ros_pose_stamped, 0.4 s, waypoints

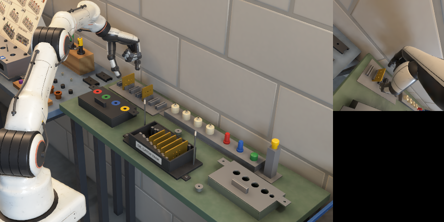R 818 249 92, -7 -33 -94, 98 -22 0, 48, tips 21 19 176, 21 114 178, 9 62 106, -14 57 94, -30 56 84. Base. Camera -578 -896 1059, 69 47 -54, 57 -82 2
pose: {position: {x: 0.8176, y: 0.2486, z: 0.0917}, orientation: {x: 0.769, y: 0.616, z: -0.134, w: 0.108}}
gripper: {position: 0.0478}
thumb: {thumb_x: 0.0213, thumb_y: 0.0188, thumb_z: 0.1764}
index: {index_x: 0.0214, index_y: 0.1142, index_z: 0.1778}
middle: {middle_x: 0.0088, middle_y: 0.0616, middle_z: 0.1059}
ring: {ring_x: -0.0139, ring_y: 0.0571, ring_z: 0.0942}
little: {little_x: -0.0303, little_y: 0.0560, little_z: 0.0841}
base: {forward: 0.0000, left: 0.0000, turn_left: 0.000}

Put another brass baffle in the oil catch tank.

pose: {position: {x: 0.8176, y: 0.2486, z: 0.0857}, orientation: {x: 0.767, y: 0.619, z: -0.132, w: 0.102}}
gripper: {position: 0.0480}
thumb: {thumb_x: 0.0216, thumb_y: 0.0194, thumb_z: 0.1763}
index: {index_x: 0.0214, index_y: 0.1146, index_z: 0.1778}
middle: {middle_x: 0.0088, middle_y: 0.0616, middle_z: 0.1054}
ring: {ring_x: -0.0141, ring_y: 0.0576, ring_z: 0.0935}
little: {little_x: -0.0307, little_y: 0.0559, little_z: 0.0825}
base: {forward: -0.0001, left: -0.0001, turn_left: 0.000}
